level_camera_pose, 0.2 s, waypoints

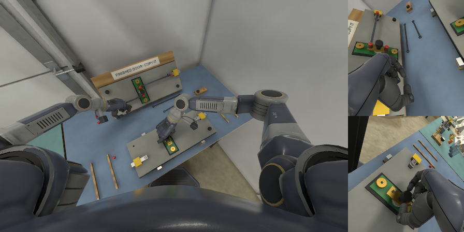R -36 615 217, 0 100 1, -76 1 -65, 19, tips 17 24 107, 17 70 108, 7 44 74, -10 41 65, -22 39 59. L -280 583 341, 0 100 0, -71 0 -71, 8, tips 17 -31 106, 18 -64 108, 6 -43 74, -10 -40 66, -22 -39 59. Base. Head 0 60. Camera 692, 0 87 50, 100 0 0
R491654304500600501424501435019t500500500i500500500m500500500r500500500l500500500 L430646335500600500429500429008t500500500i500500500m500500500r500500500l500500500 B500500500 E500500

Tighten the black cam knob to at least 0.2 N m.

R491654304500600500461500408018t499500500m500500499 L430646335500600500429500429007t500500499r500500499 E500499
